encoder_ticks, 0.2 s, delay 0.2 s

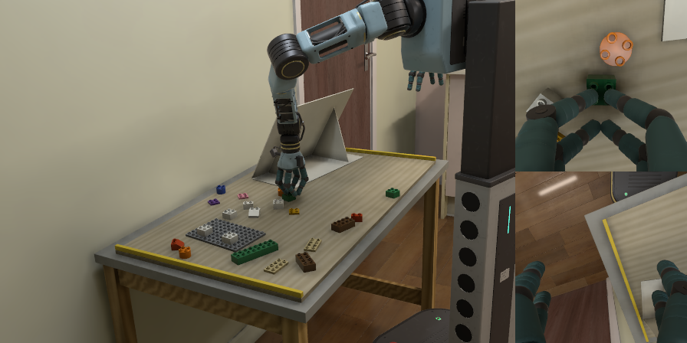R joints 71 82 -84 130 79 -82 -41, 352 -298 1048, 0 0 -100, 0 100 0, 112, tips 19 -66 131, 19 66 131, -19 66 131, -19 -66 131. L joints 66 57 -118 91 -110 43 -42, 378 328 806, 0 0 -100, 4 -100 0, 5, tips 19 11 131, 19 -11 131, -19 -8 129, -19 7 129. Torso joints 850. Base. Camera -945 1427 1465, 76 -56 -32, -61 -79 -7
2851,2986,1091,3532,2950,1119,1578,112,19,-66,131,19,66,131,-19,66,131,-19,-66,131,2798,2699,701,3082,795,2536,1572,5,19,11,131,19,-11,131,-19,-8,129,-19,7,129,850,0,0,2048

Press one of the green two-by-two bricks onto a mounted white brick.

2851,2987,1091,3533,2950,1119,1578,112,19,-66,131,19,66,131,-19,66,131,-19,-66,131,2819,2731,703,3121,792,2559,1570,0,19,0,126,19,5,123,-19,4,123,-19,-5,123,849,0,0,2048
